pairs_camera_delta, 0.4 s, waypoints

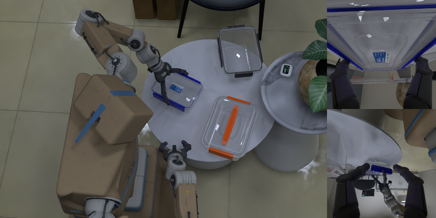R 45 141 1950, 0 -35 94, -100 8 3, 55, tips 0 -36 146, 0 36 146. L 61 -89 2091, 56 58 59, 49 -80 33, 126, tips 0 82 141, 0 -80 142. Camera 1945, -6 -42 -91

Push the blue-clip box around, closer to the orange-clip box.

R: position x=+0 y=+0 z=+0 rotation rx=+0.0 ry=+0.0 rz=+0.1 grip=+1 thumb thumb_x=+0 thumb_y=+0 thumb_z=+0 index index_x=+0 index_y=+0 index_z=+0 | L: position x=-4 y=+25 z=-11 rotation rx=+0.3 ry=+5.0 rz=+10.9 thumb thumb_x=+0 thumb_y=-24 thumb_z=+8 index index_x=+0 index_y=+37 index_z=+9
